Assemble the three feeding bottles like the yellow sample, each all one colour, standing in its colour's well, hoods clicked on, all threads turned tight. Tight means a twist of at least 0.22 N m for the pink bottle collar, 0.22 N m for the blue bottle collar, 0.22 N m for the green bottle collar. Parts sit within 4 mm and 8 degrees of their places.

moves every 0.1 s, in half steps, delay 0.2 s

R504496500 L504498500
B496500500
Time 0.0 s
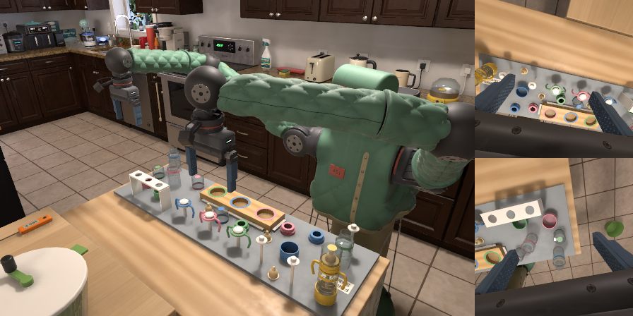C526 R397609544500600500423500564110e467579647 L481600419500600500423500564110e606565406

B487500500
L506494504 B475500500
B462500500
B451500501
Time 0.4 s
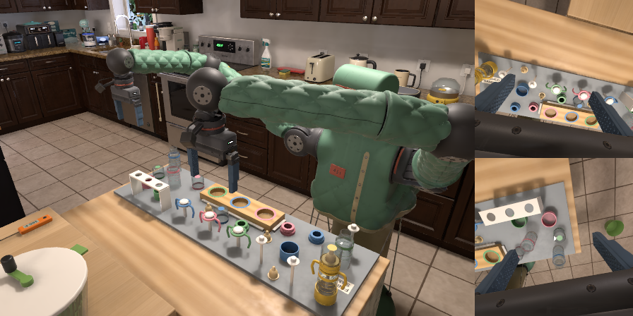C526 R398609546501600501423500564110e468579649 L482601421501600500423500564110e608564408

L509492505 B443499502
B438499501
B436500500
B437500500
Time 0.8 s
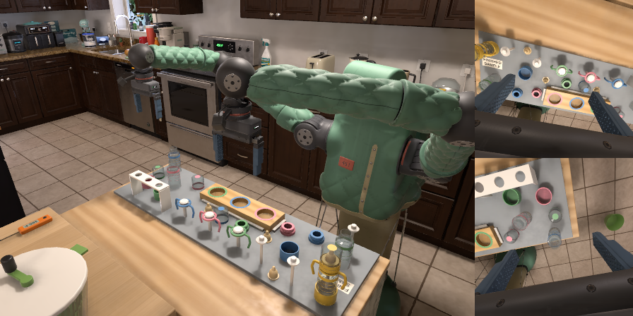C526 R414608563500600500423500564110e481579664 L498600439500600500423500564110e621564423

B439500500
R502498499 B445500500
B455501499
B466501499
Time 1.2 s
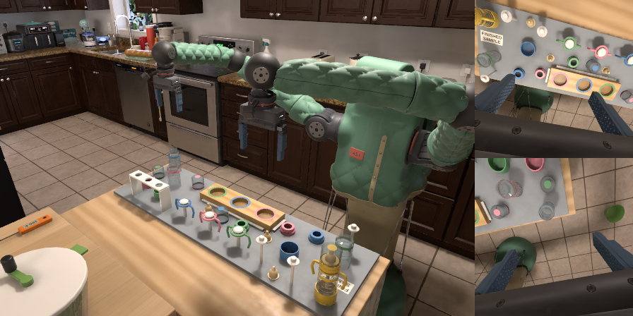C526 R429609583500600500423500564110e497579684 L514600459500600500423500563110e637565444

B478500500
hold
hold
hold
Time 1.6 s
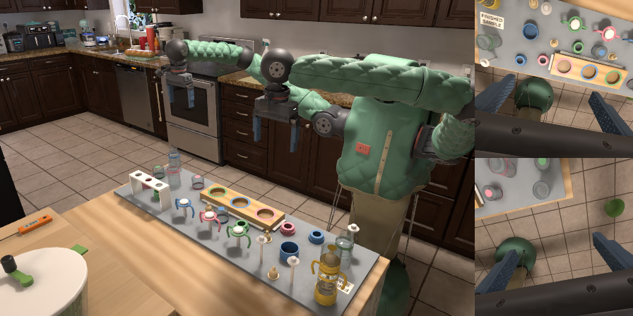C526 R438609593500600500423500564110e507579695 L522600468500600500423500563110e646565455

hold
hold
hold
hold
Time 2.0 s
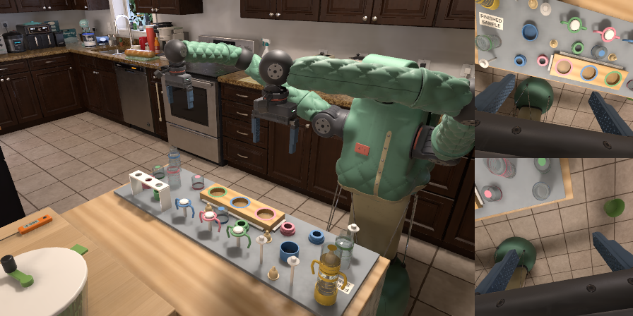C526 R437609593500600500423500564110e507579696 L521601468500600500423500563110e647565456

hold
hold
hold
L505496502
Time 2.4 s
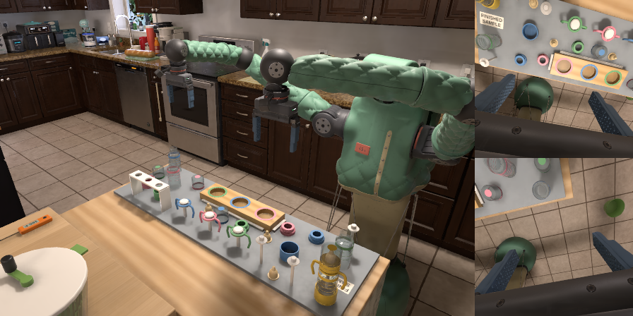C526 R437609593500600500423500564110e507579696 L522600468500600500423500563110e647565456

hold
R504496503
R502496504
R503496505
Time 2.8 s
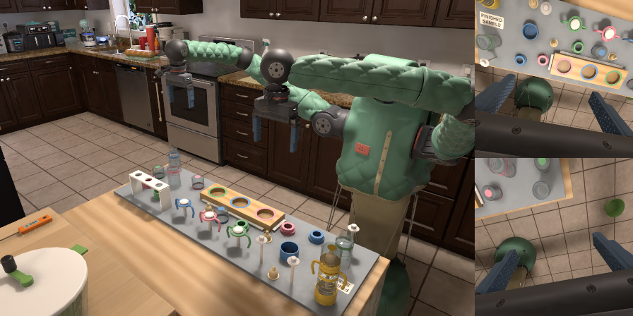C526 R437609593500600500423500564110e507579696 L522600468500600500423500563110e647565456

R502494508499502503500
R503494510
R502492514498502501500
R503492516498504501500
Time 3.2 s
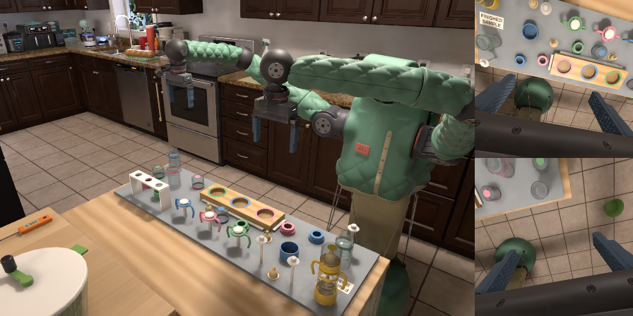C526 R437608594499600500423500564110e507580697 L522601468500600500423500563110e647565456

R502492517499504503500e502498499
R500492518499504503500e502496499
R501490520499504503500e501500502
R501490524499504503500e500504504
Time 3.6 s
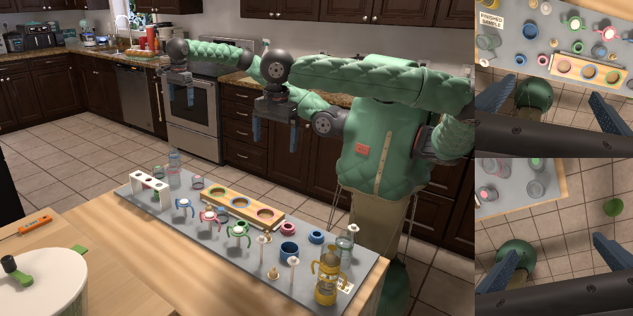C526 R437608598498600499425499566110e508581699 L522600468500600500423500563110e647565456

R501492526499504503500e501506506
R501492526499504503500e501508506
R500492527497504504500e500510509
R500492529497506504500e501510511
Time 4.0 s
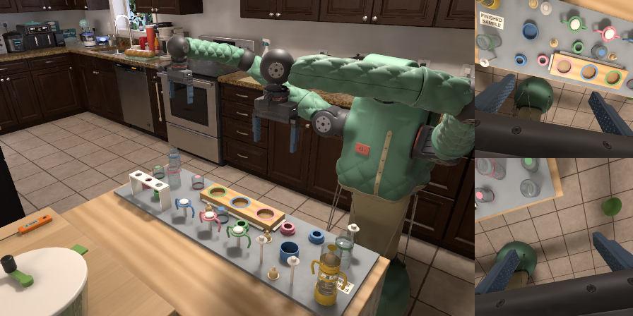C526 R436607602497600498427499568110e510582703 L522600468500600500423500563110e647565456

R500490529497506504500e503510510
R501492530497506504500e503512510
R501494530497506504500
R501494530497506504500
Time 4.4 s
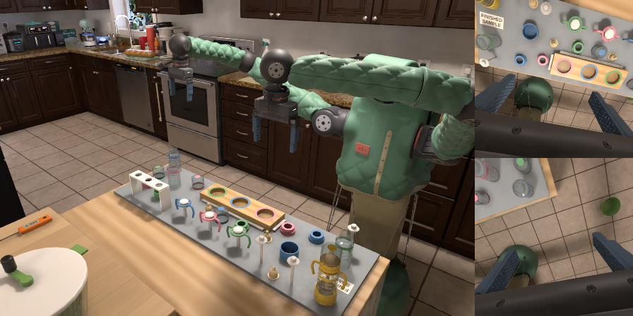C526 R435606608494600496430499571110e512586708 L522601468500600500423500563110e647565456

R500496531497506504500
R500496533497506504500e502514513
R502496532497506504500
R501496530497506504500
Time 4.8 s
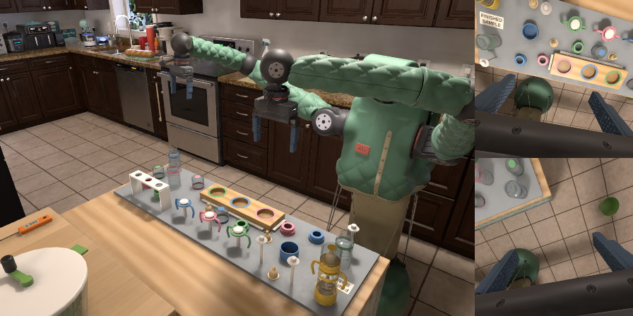C526 R434605615491599494433499574110e513591712 L522600468500600500423500563110e647565456

R500498529497506504500
R502498528497506504500
R502500528497506504500
R501500526495506504500
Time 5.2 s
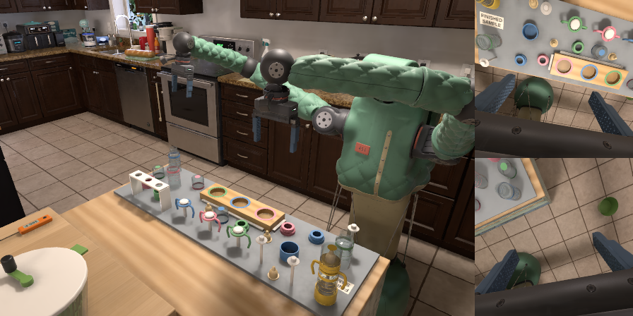C526 R434605621489599492437499577110e515595717 L522600468500600500423500563110e647565456

R501500524495506504500
R502500523495506504500e495532509
R501502521497506504500e493538508
R502502517497506504500e487536502
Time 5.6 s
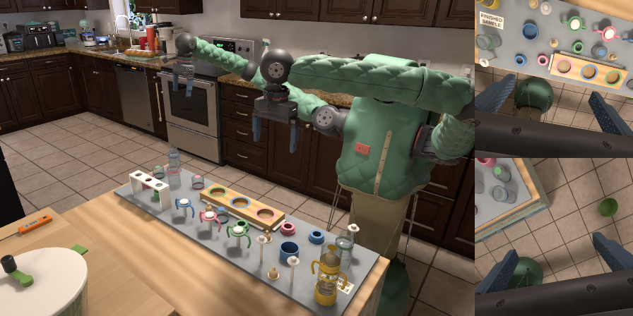C526 R433606627485598489440500580110e516601721 L522600468500600500423500563110e647565456

R501502515495506504500e487536502
R502502514495506503500e487538502
R503502512495504504500e487538500
R502500508495504504500e486540498
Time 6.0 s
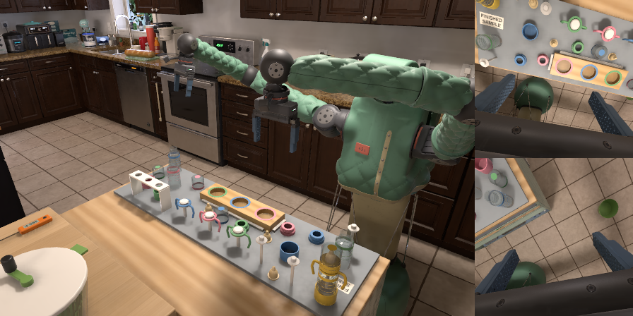C526 R433607630482597487444501583110e516609724 L522600468500600500423500563110e647565456

R501500506495504504500e481540493
R502500504495504504500e481542493
R503498501495504504500e480540492
R502496499495504504500e479540488
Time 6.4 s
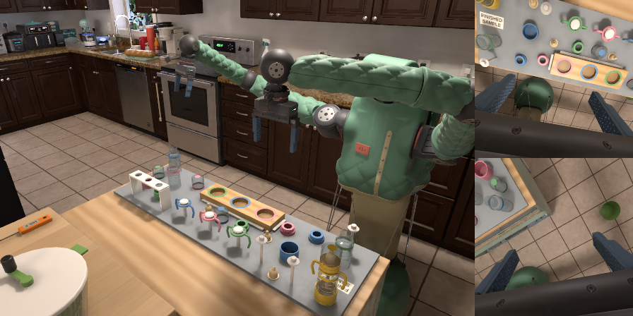C526 R432608632479596484446502584110e515616726 L522600468500600500423500563110e647565456

R502496495495504504500e478538486
R503496492496504506500e473540482
R502492490496502506500e477538484
R504492489496502506500e474532479
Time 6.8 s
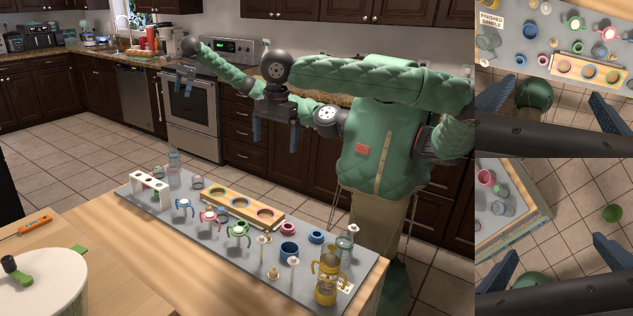C526 R432608631475595481449504586110e513622725 L522600468500600500423500563110e647565456

R504488489496504506500e478530482
R504486485496502506500e477526480
R504484485496502506500e476524478
R505484482496502506500e475524476
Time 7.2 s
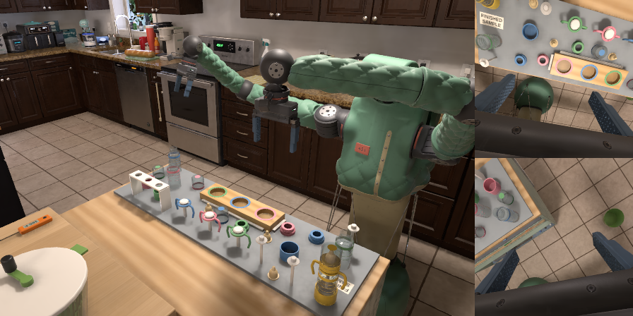C526 R432607629470593479450504587110e510629723 L522600468500600500423500563110e647565456

R506484480496502506500e475522476
R507482479496502506500e478516477
R510482475496502506500e475516476
R515486471495500504500e474516475
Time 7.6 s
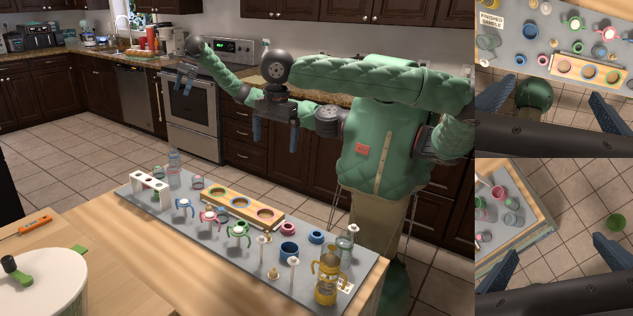C526 R432605625466591477451504587110e506633720 L522600468500600500423500563110e647565456

R521488461
R528494451498498501500
R535502443499496498500
R544508434497494495500
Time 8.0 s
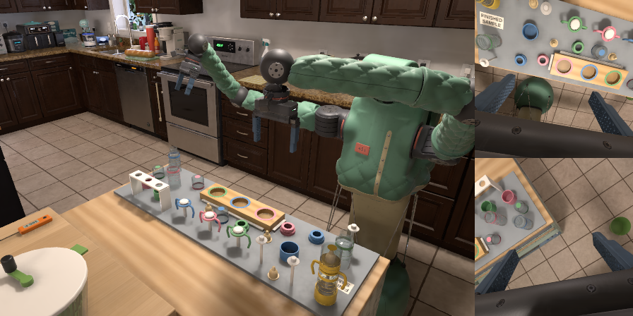C526 R435602618464590475451505587110e502635715 L522600468500600500423500563110e647565456

R556514427498492492500
R564518420500490491500e474498464 Le484508503
R571524421504490489500e476494465
R587530414505488487500e473492458
